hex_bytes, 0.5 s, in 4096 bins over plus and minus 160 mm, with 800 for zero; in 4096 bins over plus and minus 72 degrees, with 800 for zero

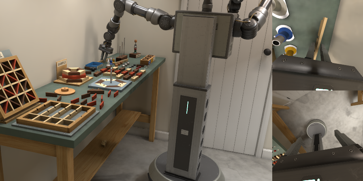R 694 202 2072, 0 100 0, 90 0 -44, 110. L -251 479 2309, -23 97 11, -86 -26 43, 20. Base. Camera 505, 1 30 95, 100 -5 0

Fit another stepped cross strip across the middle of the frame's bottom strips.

80080080080080080000080A7FC83C800800800FFF800800800
